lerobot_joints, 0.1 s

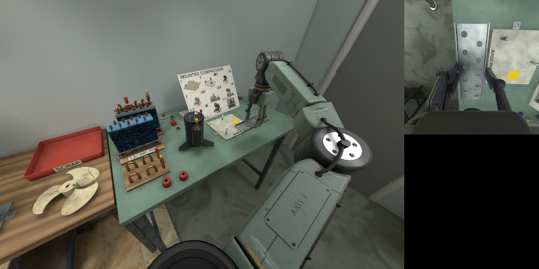R joints 67 107 -79 65 100 -107 -114, 735 -331 135, 0 0 -100, 91 42 0, 56. Torso joints 592. Base. Head -9 39. Camera 241 -13 483, 77 -12 -63, -15 -99 0
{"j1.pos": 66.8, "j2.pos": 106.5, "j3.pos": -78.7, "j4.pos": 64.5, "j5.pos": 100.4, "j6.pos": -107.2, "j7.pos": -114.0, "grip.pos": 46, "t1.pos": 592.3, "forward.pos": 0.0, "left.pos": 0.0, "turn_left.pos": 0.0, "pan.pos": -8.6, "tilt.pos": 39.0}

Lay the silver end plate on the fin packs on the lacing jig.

{"j1.pos": 66.5, "j2.pos": 110.0, "j3.pos": -75.6, "j4.pos": 66.8, "j5.pos": 103.7, "j6.pos": -110.7, "j7.pos": -109.5, "grip.pos": 42, "t1.pos": 592.8, "forward.pos": 0.0, "left.pos": 0.0, "turn_left.pos": 0.0, "pan.pos": -8.6, "tilt.pos": 39.0}
